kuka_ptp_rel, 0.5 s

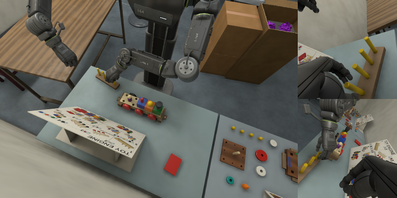R joints 74 74 -85 107 112 -56 -53, 452 -270 207, 0 0 -100, 26 97 0, 0, tips 8 39 102, 18 40 105, 6 37 57, -8 34 51, -18 33 46. L joints 63 12 -103 105 25 -62 65, 379 -121 73, 0 0 -100, -71 71 0, 26, tips 13 -20 104, 20 -59 106, 5 -59 105, -8 -34 56, -18 -33 50. Torso joints 797. Base. Camera 780 215 801, -44 -12 -89, -38 92 6

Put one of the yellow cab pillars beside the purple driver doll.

L: GRIP(14.1)
L: SET_thumb({thumb_x 0.0, thumb_y -6.1, thumb_z -0.1})
L: SET_index({index_x 0.1, index_y 8.4, index_z 0.1})
L: SET_middle({middle_x 0.0, middle_y 6.3, middle_z 0.3})
